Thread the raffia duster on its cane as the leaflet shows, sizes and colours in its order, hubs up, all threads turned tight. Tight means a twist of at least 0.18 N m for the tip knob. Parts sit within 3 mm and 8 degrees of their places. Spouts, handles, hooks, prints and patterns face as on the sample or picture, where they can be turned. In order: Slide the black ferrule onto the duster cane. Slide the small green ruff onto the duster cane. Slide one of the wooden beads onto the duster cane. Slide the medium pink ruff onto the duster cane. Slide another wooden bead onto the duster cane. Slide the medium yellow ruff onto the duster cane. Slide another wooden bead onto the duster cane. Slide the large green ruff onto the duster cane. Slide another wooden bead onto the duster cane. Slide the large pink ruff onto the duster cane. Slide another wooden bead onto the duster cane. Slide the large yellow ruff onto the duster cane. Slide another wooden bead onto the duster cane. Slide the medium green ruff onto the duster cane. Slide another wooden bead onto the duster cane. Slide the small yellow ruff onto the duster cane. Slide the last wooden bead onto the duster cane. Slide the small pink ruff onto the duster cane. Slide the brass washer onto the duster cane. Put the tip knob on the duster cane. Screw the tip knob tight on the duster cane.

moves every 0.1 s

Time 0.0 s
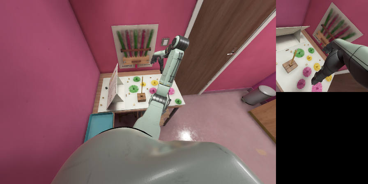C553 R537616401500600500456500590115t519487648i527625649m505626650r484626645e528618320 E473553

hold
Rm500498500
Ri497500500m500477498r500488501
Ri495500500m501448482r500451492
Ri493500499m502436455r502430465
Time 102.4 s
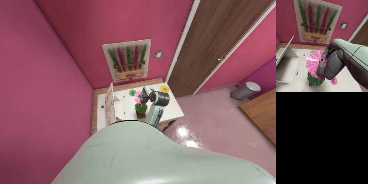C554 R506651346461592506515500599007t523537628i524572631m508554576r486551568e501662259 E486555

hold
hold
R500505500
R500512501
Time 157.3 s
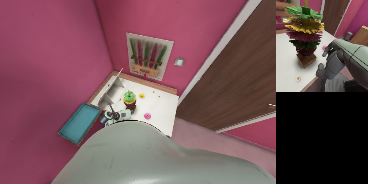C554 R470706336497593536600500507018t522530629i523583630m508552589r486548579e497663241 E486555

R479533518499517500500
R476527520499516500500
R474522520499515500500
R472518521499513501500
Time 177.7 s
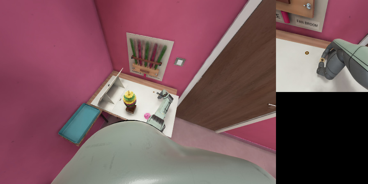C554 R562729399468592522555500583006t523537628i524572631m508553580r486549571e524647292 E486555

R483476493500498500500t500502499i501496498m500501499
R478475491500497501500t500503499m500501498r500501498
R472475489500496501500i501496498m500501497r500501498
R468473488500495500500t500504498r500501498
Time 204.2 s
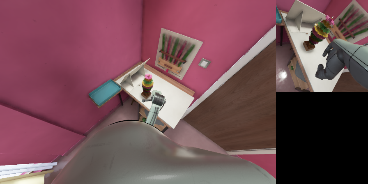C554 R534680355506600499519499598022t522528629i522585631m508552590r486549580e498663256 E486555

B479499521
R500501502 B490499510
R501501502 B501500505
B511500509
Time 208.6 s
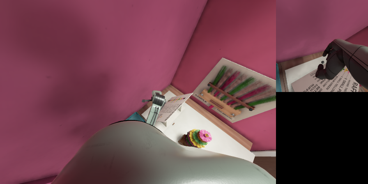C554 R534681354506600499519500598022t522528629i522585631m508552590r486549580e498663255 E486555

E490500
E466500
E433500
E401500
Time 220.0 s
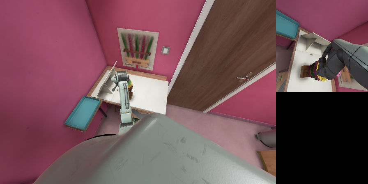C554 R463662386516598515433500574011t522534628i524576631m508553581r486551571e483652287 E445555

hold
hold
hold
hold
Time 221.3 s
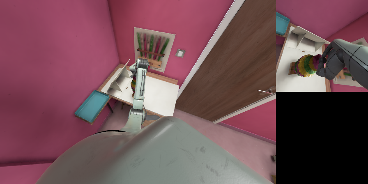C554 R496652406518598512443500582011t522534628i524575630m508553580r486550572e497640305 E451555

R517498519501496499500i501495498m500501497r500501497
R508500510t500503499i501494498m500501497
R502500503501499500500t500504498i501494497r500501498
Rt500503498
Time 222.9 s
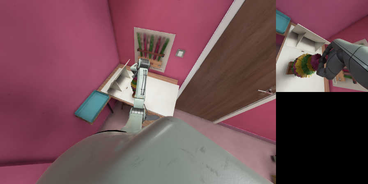C554 R496655408518597514440500580010t522534629i524574630m508553579r486550570e497641305 E451555

hold
hold
hold
hold
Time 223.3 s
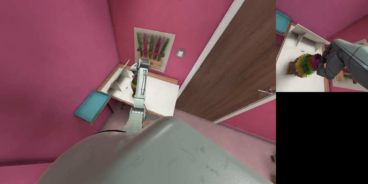C554 R496655408518597514440500580010t522535629i524575631m508553579r486550570e497641305 E451555

Rt500502499
Rt500501499i500498499
Rt500499500i500501500
hold
Rt500499500i500501500
Rt500499500i500501500
Rt500497500i500502500
Rt500494500i499507500m500500502r500499502
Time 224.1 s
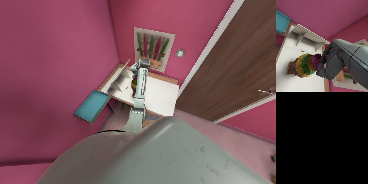C554 R496655408518597514440500580014t522532629i523578631m508553579r486550570e497641305 E451555

Rt500496500i499506500m500499506r500499505
Rt500499500m500500507r500499506
Rm500500507r500499506
Rm500500505r500499504
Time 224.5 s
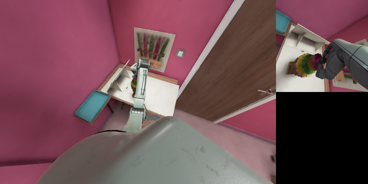C554 R496655408518597514440500580020t522529629i523584631m508552585r486549576e497641305 E451555

Ri500499500r500500503
R500500500498500503500m500500502
R501500501496500505500r500500501
R502499501494500508500
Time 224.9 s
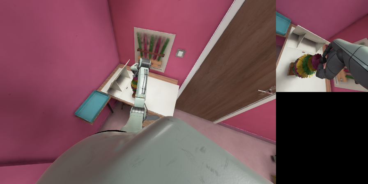C554 R496655408514598511440500580019t522529629i523583631m508552589r486549579e498639307 E451555

R501500501492500510500
R501499501493500509500
R501499501495499507500
R499500500497491504500
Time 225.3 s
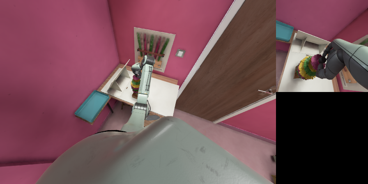C554 R496655408501600501439500579019t522529629i523583631m508552590r486548580e502635311 E451555

R499500500499480501500
R499500501500471500500
R499500501500466500500
R499500500500465500500
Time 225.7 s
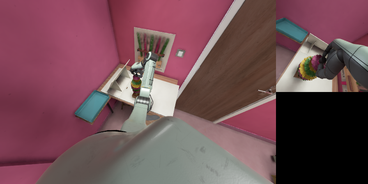C554 R495656409500600500412500548019t522529629i523583631m508552590r486548580e506625319 E451555

R499499500500469500500
R499499500500472500500
R499499499500474500500
R499499499499476500500
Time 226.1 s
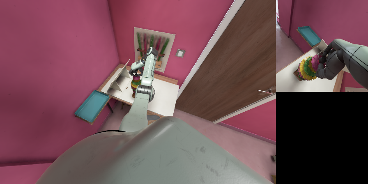C554 R495656408500600500400500505019t522529629i523583631m508552590r486548580e507610329 E451555

R499500500500479500500
R500500500500488500500
R500499500500496500500
R500499500
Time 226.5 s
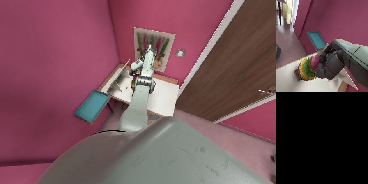C554 R495656408500600500401500485019t522529629i523583631m508552590r486548580e507599334 E451555

hold
Rt500501500i500498500
Rt501505500i501495500
Ri501494500
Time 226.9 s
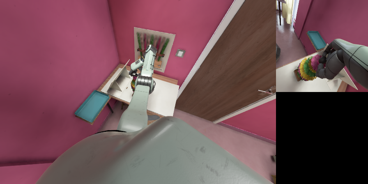C554 R495655409500600500401500485018t522530629i523582631m508552590r486548580e507599334 E451555

R499500500t500504500i501494500
R499500500500501500500
R500500500500508500500t500498499i500499499
R501500500500516500500t500501498i500497498m500500498r500500498
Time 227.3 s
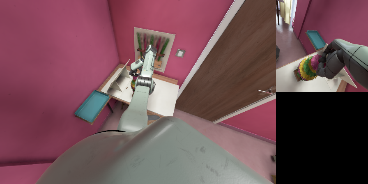C554 R494655409500600500401500487012t522534629i524576631m508552590r486548580e507602333 E451555

R501500500500521500500t501504497i501495497m500499496r500500496
R501500500500524500500t501506498i501494498
R500499499500526500500t501507498i501493498m500500496r500500496
R500500499500527500500m500500496r500500497
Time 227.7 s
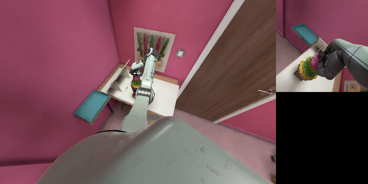C554 R495656409500600500402500521010t523534628i524575630m508551586r487548576e507618324 E451555

R501500500500531500500i501492497m500500496r500500497
R501500499500535500500m500500496r500501497
R501500499500538500500
R500500499500539500500m500500496r500501497
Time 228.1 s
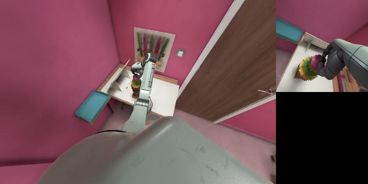C554 R495655409500600500424500565009t523535629i524575631m508552581r486549572e504632313 E451555

R500501499500540500500
R500501499500540499500m500501497r500501497
R500500499500540499500
R500501499499540499500
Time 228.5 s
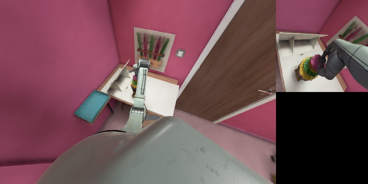C554 R496655408499600500476499597010t523535629i524575631m508552577r486550569e496641305 E451555

R500501499499540499500m500501499r500501499
R500501499500540499500
R499501498499540499500
R499501498499540499500
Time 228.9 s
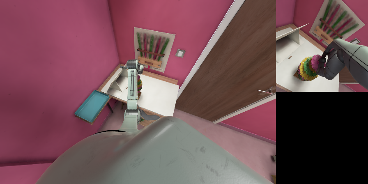C554 R496656408499600501544500590010t523535629i524575631m508554576r486551567e487642304 E451555

R499501499499541499500
R498501499499542500500
R498501500498542500500
R498501500498541499500
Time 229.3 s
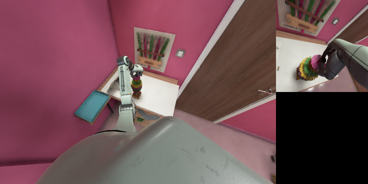C554 R496656407499600501589500546010t523535629i524575631m508554576r486551567e480635312 E451555

R498501499498538499500
R498500499499532500500
R499500499499523500500
R500500499499511500500
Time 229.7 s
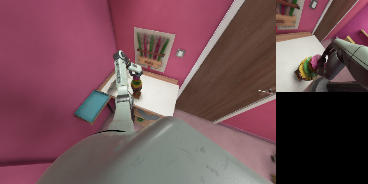C554 R495656407501600501600499499010t523535629i524575631m508554576r486551567e476624321 E451555

R500500500499503500500
hold
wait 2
Rt500505498i501493497
R499500500t500502499i501497499
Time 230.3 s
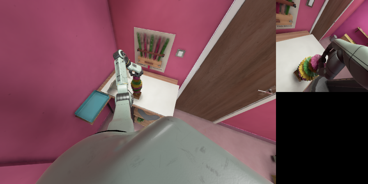C554 R495656407501600500600499497010t523535629i524575631m508554576r486551567e476623322 E451555

Rt500499500i500501500
hold
Rt500499500
Rt500499500i500501500
Rt500497500i499502500
Rt500493500i499507499m500499503r500499502
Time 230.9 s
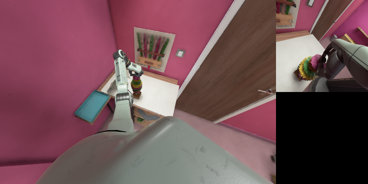C554 R495656407501600500600499497015t523532629i523578631m508554576r486551567e476623322 E451555

Rt500495500m500499507r500499506
Rt500498500m500500507r500499507
Rt500502500i500501500m500500507r500499507
R500500500500491500500m500500507r500499506
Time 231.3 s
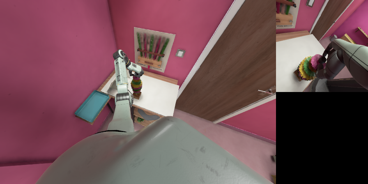C554 R495656407501600500600499499020t523529629i523584630m508553585r487550576e476623322 E451555

R501500500500480500500r500499505
R501500500500471500500m500500503r500499503
R501500500500464500500
R501500500500460501500m500500501
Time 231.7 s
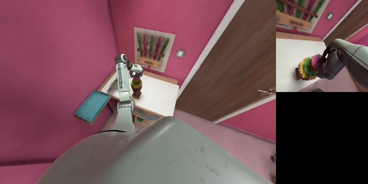C554 R496656407500600499589500545019t523530629i523584630m508553589r487548579e479633314 E451555

R501500500500458501500
R501500501501458500500
R501500501501460500500
R501500501500460501500
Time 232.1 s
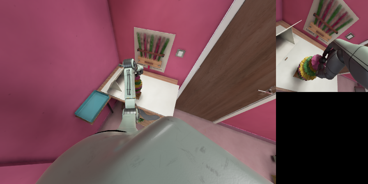C554 R496656408501600500545500589019t523530629i523584630m508553589r487548580e486641305 E451555

R500500501500460501500
R500500501500460501500
R500501501500460501500
R500500502500460501500
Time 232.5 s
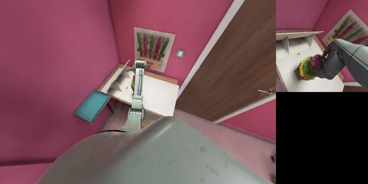C554 R496656408501600500492500600019t523530629i523584630m508553589r487548580e494641304 E451555

R500500502500460501500
R499500501500460502500
R499500501499460502500
R500500501499460501500
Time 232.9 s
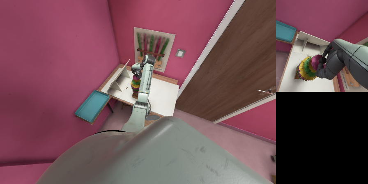C554 R495656409501600501430500571019t523530629i523584630m508553589r487548580e502634312 E451555

R499499500499461501500
R499499500499463501500
R499499500500467500500
R499499499500470500500
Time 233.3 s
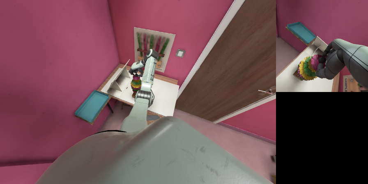C554 R495656409500600500403500525019t523530629i523584630m508553589r487548580e507619323 E451555

R498499499500472500500t499501500i500499500
R499499500500475500500t499504500i500496500
R499500500499479500500
R499499500499484500500t500504500i500495500
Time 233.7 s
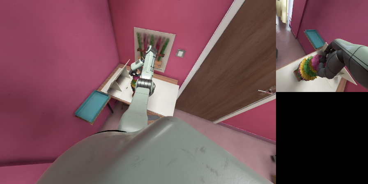C554 R494656409500600500401499489014t522533629i523580630m508553589r487548580e507603332 E451555

R500499499500492500500i500495500
R500500499500502500500
R501500500500512500500t500498500i500499500
R501500500500519499500t500501499i500498499m500500499r500500499
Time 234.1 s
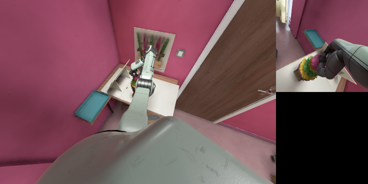C554 R495656409500600500400500497012t522533629i523577630m508553589r487548580e507603333 E451555

R501500499500523500500t501504498i501496498m500499496r500500496
R500500500500525500500t501506497i501494497
R500500500500527500500m500500496r500500496
R501500499501530500500t501507498i501493498m500500496r500500497
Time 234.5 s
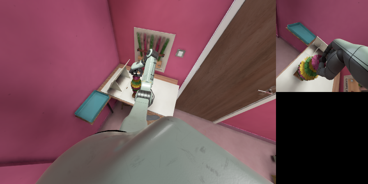C554 R495656409500600500407500536010t522535628i524576630m508552585r487549575e507619323 E451555

R501500499501533500500m500500496r500500497
R501500499500536500500m500500496r500501497
R500500499500538500500m500500496r500501497
R500501499500540500500
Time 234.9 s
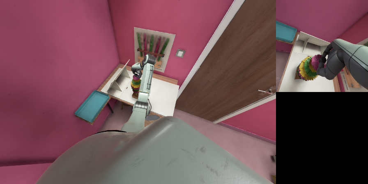C554 R495656409500600500441500581010t522535629i524576630m508552579r487549571e503633312 E451555

R501501499500540500500m500500497r500501497
R500500499500540499500
R500501499499540499500m500501498r500501498
R500501499499540500500
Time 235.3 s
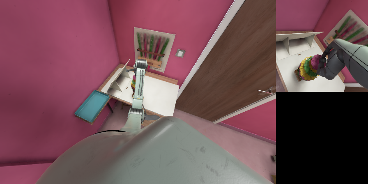C554 R496656408499600500499500600010t522535629i524576630m508553577r487551568e495641304 E451555

R500501499500540499500m500502499r500501499
R500501499500540499500
R499501499499540499500
R499501499498541499500
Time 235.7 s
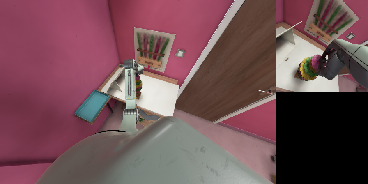C554 R496656408499600501557500582011t522535629i524576630m508554576r486551568e486642304 E451555

R499501499498541499500
R499501499499542499500
R498501499499542499500
R498501499498540500500
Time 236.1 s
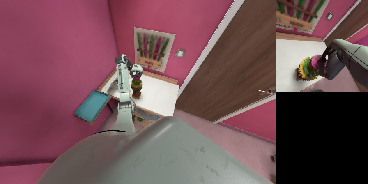C554 R496656407500600501595500532011t522535629i524576630m508554576r486551568e479634313 E451555

R498500499498535500500
R499500500499529500500
R499500500499517500500
R499500499499506500500
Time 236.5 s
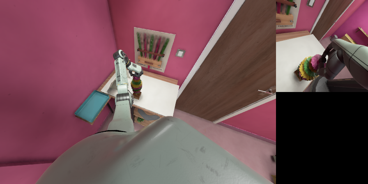C554 R495656407500600500600500497011t522535629i524576630m508554576r486551568e476623321 E451555

hold
R500500499
hold
Rt500504498i501495498
Rt500501499i500498499
Rt500499500i500501500
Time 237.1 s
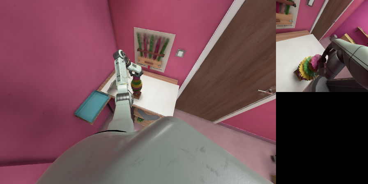C554 R495656407500600500600500497011t522535629i523576630m508554576r486551568e476623322 E451555

hold
Rt500498500i500501500
Ri500501500
Rt500496500i499503500
Rt500495500i499506500m500499504r500499504
Rt500497500m500498508r500499506
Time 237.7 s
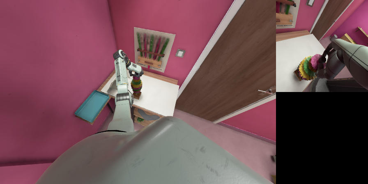C554 R495656407500600500600500497019t522529629i523582631m508553578r487551570e476623322 E451555

Rm500498509r500499506
R500500500500497500500m500499508r500499506
R500500501500488500500m500500505r500499506
R500500501500478500500m500501503r500499505
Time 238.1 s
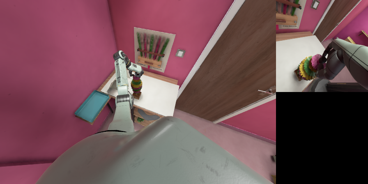C554 R495656407500600500600500505019t522529629i523583631m508552588r487549577e476625320 E451555

R501500500500469500500m500501502
R501500499500462500500
R502500500501459500500
R501500501501458500500
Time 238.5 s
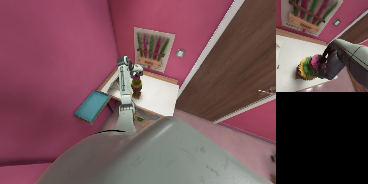C554 R496656407500600500582500557020t522529629i523583631m508553589r487549580e481637310 E451555

R501500501500459500500
R500500501500460501500
R500500501500460501500
R500500501501460501500
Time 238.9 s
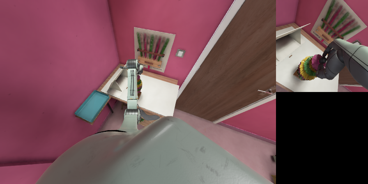C554 R496656408501600500526500597020t522529629i523583631m508553589r487549580e488642304 E451555

R500500501501460501500
R500500501500460501500
R500500502499460501500
R500500502499460501500
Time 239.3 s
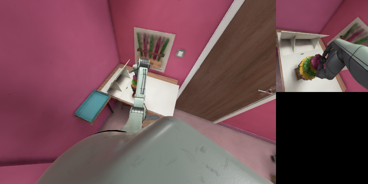C554 R496656409502600500465500594020t522529629i523583631m508553589r487549580e497640306 E451555

R499500501500460502500
R499500501500460502500
R499499500499460501500
R499499500499462501500
